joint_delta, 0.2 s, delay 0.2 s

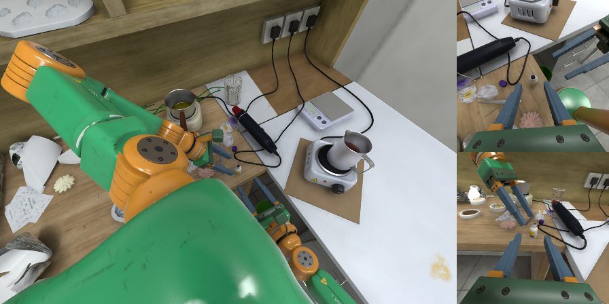R joints 35 18 -96 93 -48 -8 -96, 257 173 56, 19 94 -29, 98 -20 0, 48. L joints 53 111 -111 135 -166 8 43, 251 263 64, 53 -30 -80, -51 -86 -1, 46. Torso joints 840. Camera 92 57 570, 31 41 -86, 80 -60 0

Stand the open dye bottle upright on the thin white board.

R500499500500500500500501 L477488521489508492495497
